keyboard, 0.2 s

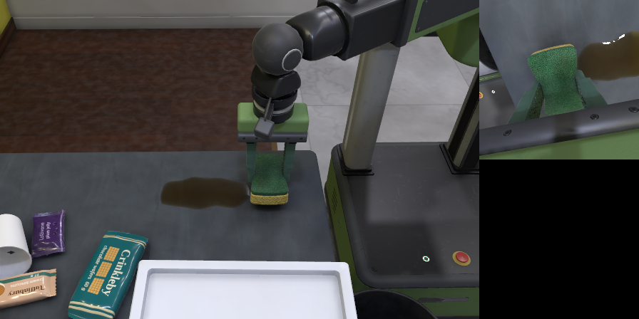R 55 656 631, 0 100 0, -100 0 0, 49. Camera 702, 0 70 71, 100 -1 0

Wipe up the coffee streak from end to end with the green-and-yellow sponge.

> x1
